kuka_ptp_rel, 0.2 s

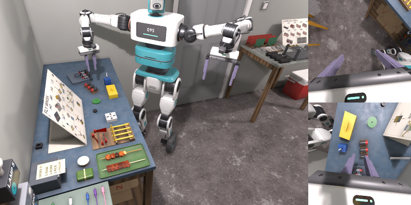R joints 105 92 -108 132 -92 88 -14, 302 -374 164, 0 0 -100, 80 -59 0, 36. L joints 6 109 6 104 111 -97 16, 350 472 325, 0 0 -100, 0 -100 0, 128. Torso joints 393. Base. Camera 1355 487 871, -75 -27 -60, -37 93 5

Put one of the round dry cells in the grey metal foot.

R: PTP_REL {A1 -2.27, A2 0.70, A3 -0.58, A4 -1.39, A5 -1.85, A6 -2.20, A7 11.01}
R: GRIP(33.2)
L: PTP_REL {A1 0.04, A2 -0.05, A3 -0.05, A4 -0.03, A5 -0.03, A6 -0.01, A7 -0.04}
